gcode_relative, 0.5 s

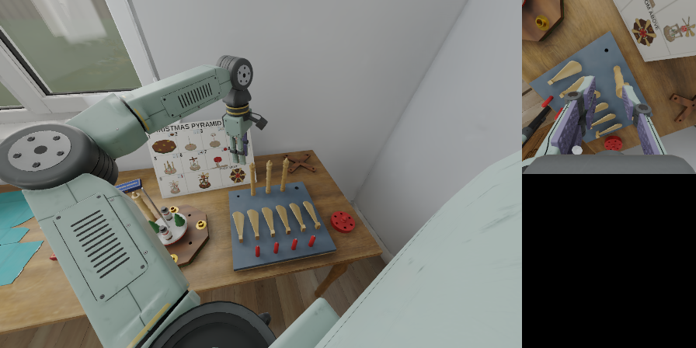R 651 -264 244, -1 0 -100, 58 -81 -1, 36. Base. Head -35 43. Camera 224 -47 598, 60 -42 -68, -57 -82 0

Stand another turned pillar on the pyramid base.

G91 G1 X-5.1 Y-29.3 Z-13.3
